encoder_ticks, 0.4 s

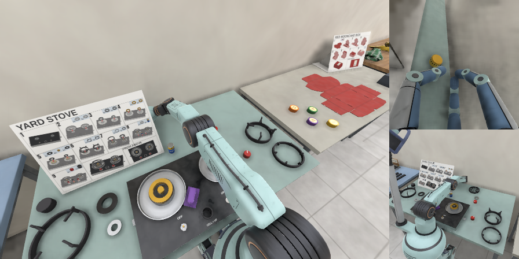R joints 0 75 32 76 54 -28, 775 198 43, 44 79 -44, 90 -39 19, 15, tips 0 -26 147, 9 5 147, -8 5 147. Torso joints 220. Base. Head -28 49. Camera 44 174 684, 58 -30 -76, -46 -89 0
2047,2905,2410,2917,2662,1728,15,0,-26,147,9,5,147,-8,5,147,220,0,0,2048,1733,2611

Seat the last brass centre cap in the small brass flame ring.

2011,2913,2391,2913,2630,1752,14,0,-26,147,9,5,147,-8,5,147,220,0,0,2048,1733,2611
